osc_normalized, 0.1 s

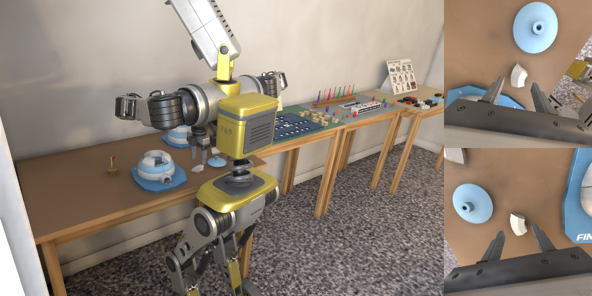R 335 -254 55, -1 0 -100, 100 -2 -1, 56. L 258 -79 56, 0 0 -100, -100 -1 0, 57. Base. Camera -666 698 701, 64 -63 -44, -69 -73 5

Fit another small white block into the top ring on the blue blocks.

[0.000, 0.000, 0.000, 0.000, 0.000, 0.000, -0.03, -0.001, 0.001, -0.002, 0.000, 0.000, 0.000, -0.03, 0.000, 0.000, 0.000]
